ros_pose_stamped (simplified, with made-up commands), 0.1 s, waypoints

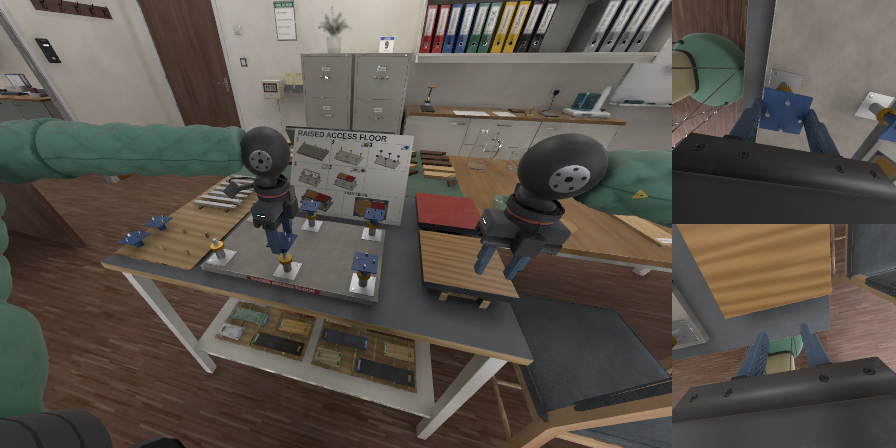R 499 -220 123, 0 0 -100, -3 -100 0, 42. L 513 229 106, 0 0 -100, 100 -3 0, 55. Base. Camera 145 18 454, 78 17 -60, 21 -98 0
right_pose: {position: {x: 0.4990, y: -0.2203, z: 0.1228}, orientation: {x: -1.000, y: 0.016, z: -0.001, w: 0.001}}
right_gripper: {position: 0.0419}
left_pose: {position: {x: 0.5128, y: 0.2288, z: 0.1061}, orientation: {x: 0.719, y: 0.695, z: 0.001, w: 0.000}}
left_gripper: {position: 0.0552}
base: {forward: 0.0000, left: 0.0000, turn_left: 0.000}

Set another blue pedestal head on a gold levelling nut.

right_pose: {position: {x: 0.4994, y: -0.2205, z: 0.1226}, orientation: {x: -1.000, y: 0.016, z: -0.001, w: 0.002}}
left_pose: {position: {x: 0.5133, y: 0.2268, z: 0.0981}, orientation: {x: 0.719, y: 0.695, z: -0.001, w: 0.002}}
left_gripper: {position: 0.0452}
